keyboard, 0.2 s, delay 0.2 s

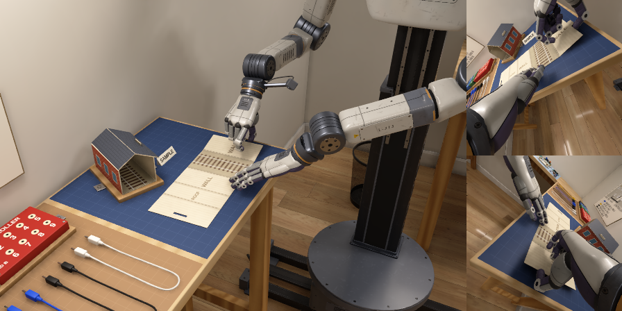R 29 670 1067, -4 99 -10, -42 -10 -90, 32, tips 15 14 108, 16 78 107, 6 44 75, -10 40 66, -21 39 60. L 99 698 906, -2 100 -1, 95 1 -31, 30, tips 56 -104 74, 27 -143 98, 4 -156 99, -18 -144 99, -40 -123 85. Base. Camera 1533, 0 55 84, 100 1 0

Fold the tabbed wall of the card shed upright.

R> a6 r15 s13 x4 L> x15 middle 1 0 1
